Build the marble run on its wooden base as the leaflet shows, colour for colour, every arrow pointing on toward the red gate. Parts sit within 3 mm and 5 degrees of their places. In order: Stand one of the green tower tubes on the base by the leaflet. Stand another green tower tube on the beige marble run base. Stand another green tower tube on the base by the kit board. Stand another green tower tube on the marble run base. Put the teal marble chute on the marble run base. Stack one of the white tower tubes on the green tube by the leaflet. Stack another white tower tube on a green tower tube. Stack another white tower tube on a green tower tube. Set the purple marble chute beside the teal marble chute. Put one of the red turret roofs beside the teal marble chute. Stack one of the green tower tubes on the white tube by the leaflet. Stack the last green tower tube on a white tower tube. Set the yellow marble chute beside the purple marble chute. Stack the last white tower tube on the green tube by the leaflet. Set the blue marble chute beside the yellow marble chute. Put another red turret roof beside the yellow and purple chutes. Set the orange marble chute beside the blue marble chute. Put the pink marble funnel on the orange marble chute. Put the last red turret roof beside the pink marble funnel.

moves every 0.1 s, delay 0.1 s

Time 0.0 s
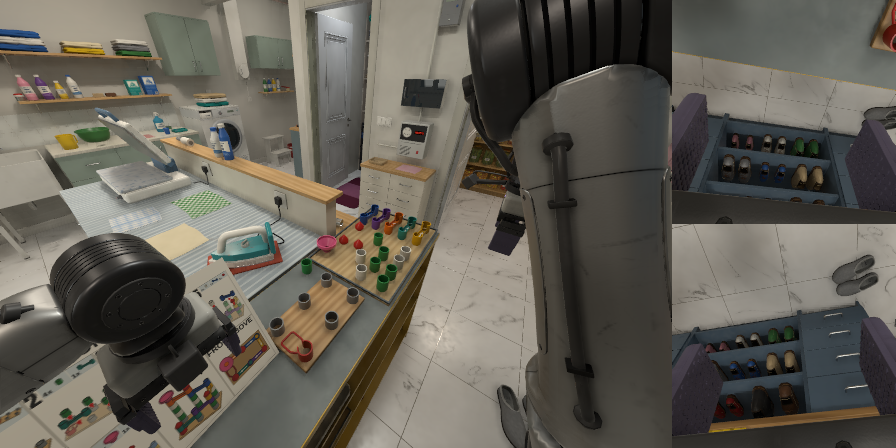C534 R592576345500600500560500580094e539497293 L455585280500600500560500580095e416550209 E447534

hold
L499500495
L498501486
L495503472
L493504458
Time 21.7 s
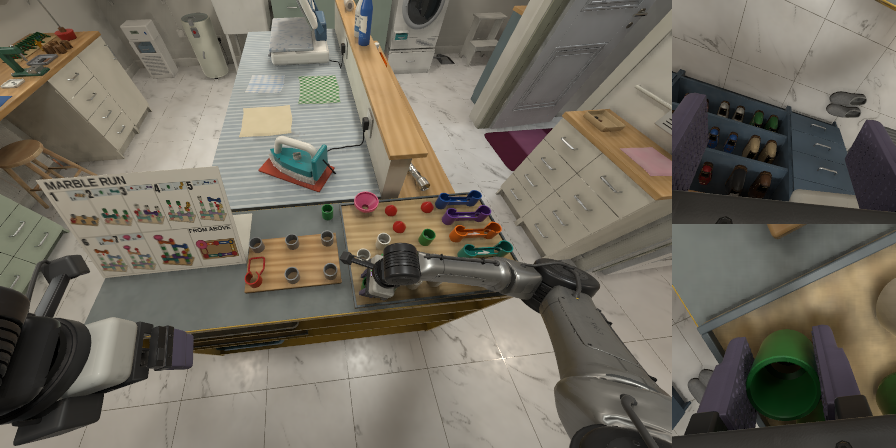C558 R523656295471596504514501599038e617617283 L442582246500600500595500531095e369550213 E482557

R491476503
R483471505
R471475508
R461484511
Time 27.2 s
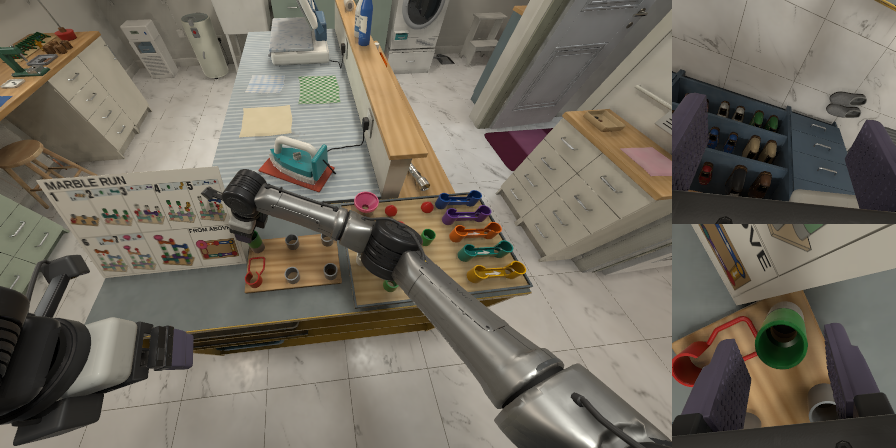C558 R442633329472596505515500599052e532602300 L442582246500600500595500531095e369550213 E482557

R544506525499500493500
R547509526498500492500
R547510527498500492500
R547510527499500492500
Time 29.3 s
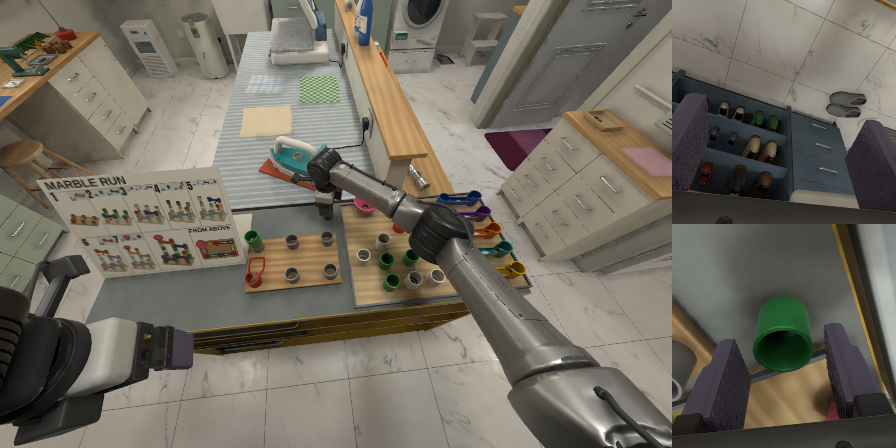C558 R494653359500600500515500599052e556604305 L442582246500600500595500531095e369550213 E482557

R499513500
R500506500
hold
hold
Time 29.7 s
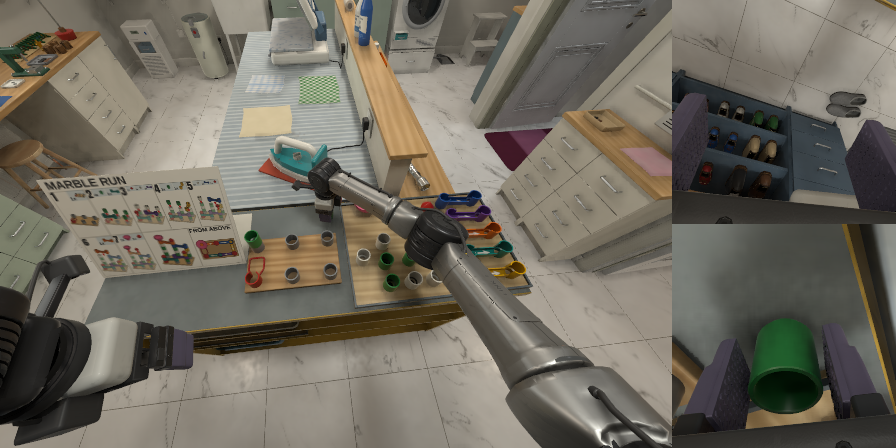C558 R494658358500600500515500599041e555606304 L442582246500600500595500531095e369550213 E482557

R500500500500500500490
R500500500500500500490
R500500500500500500490
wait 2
R497494498
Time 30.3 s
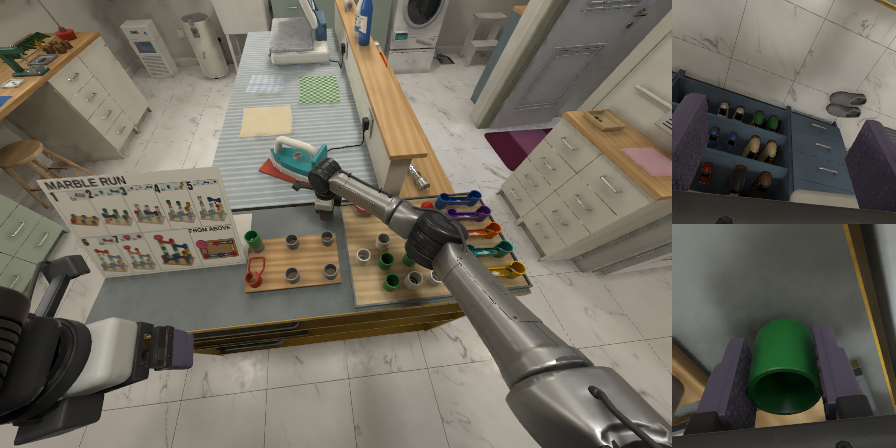C558 R494658358500600500515500599039e555606304 L442582246500600500595500531095e369550213 E482557

R493488493
R485482484
R477480474
R470480468
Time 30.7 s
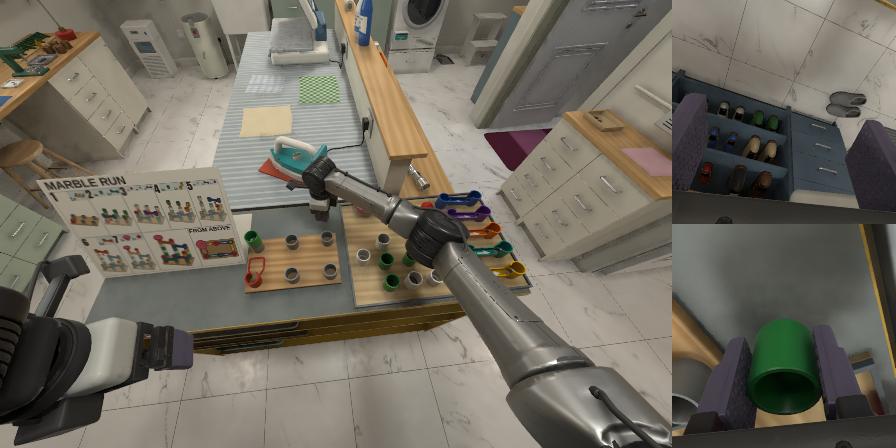C558 R487651352500600500515500599039e554605305 L442582246500600500595500531095e369550213 E482557

R468480465e489497500
R468480465
R469481466
R472485470
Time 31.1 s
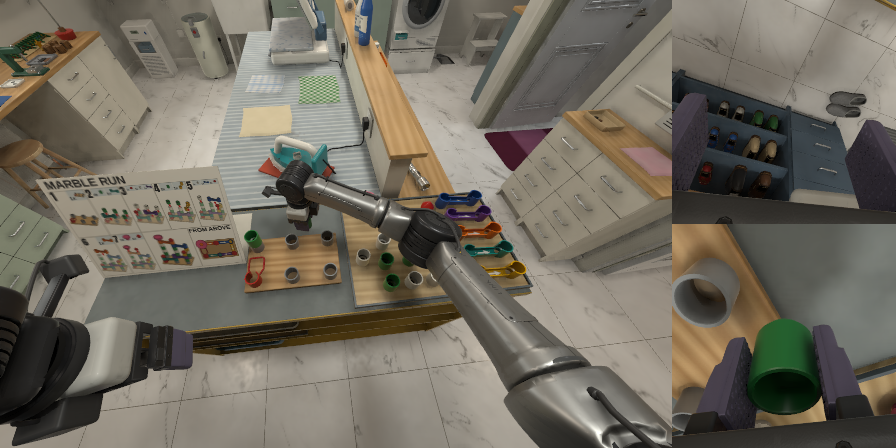C558 R474643336500600500515500599039e549604304 L442582246500600500595500531095e369549213 E482557

R477490475
R486498485
R493505493
R498505497
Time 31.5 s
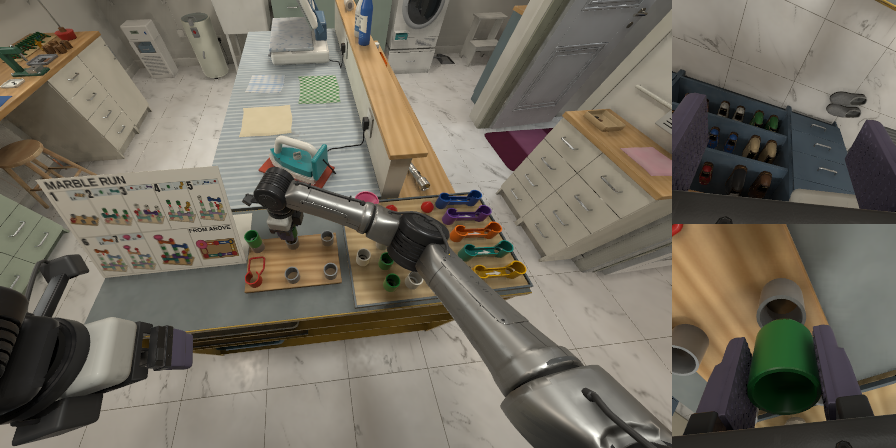C558 R467641329500600500515500599039e544604303 L442582246500600500595500531095e369549213 E482557

hold
hold
hold
R499506501
R499511502
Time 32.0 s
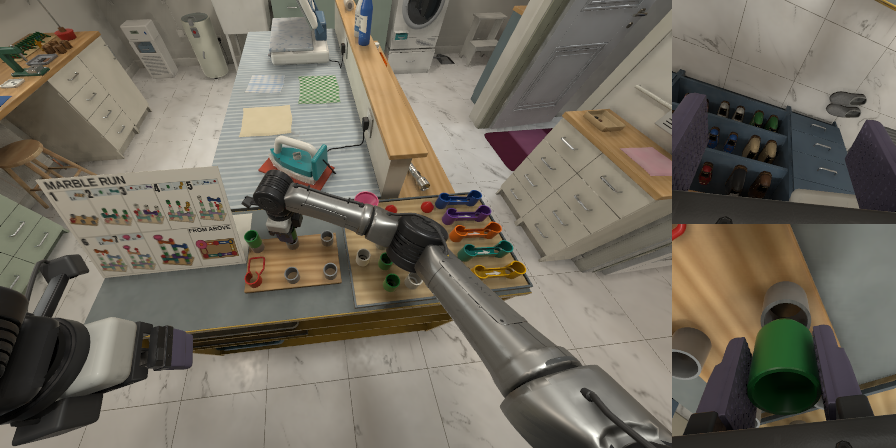C558 R467642329500600500515500599039e544605302 L442582246500600500595500531095e369549213 E482557

R500512501
R500510500
R500509500
R500507500
